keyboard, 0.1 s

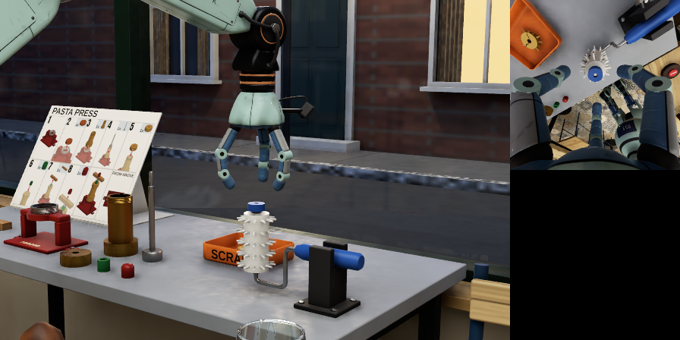R 4 206 1256, 0 100 1, -23 1 -97, 78, tips 0 -49 147, 41 21 147, -38 27 147. Base. Camera 403, 0 15 99, 100 0 0

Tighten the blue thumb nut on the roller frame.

> r12 z63 thumb 0 -7 0 index 6 4 0 middle -7 4 0
